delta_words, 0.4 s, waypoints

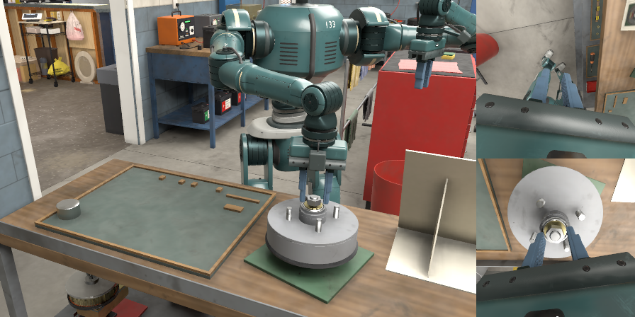R 159 424 805, 0 100 0, 98 0 -19, 37. L 508 275 1189, 0 100 0, -73 0 -68, 22. Base. Camera 1444, 0 39 92, 100 0 0

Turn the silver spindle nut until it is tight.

R right 0 ccw 50 B500500500
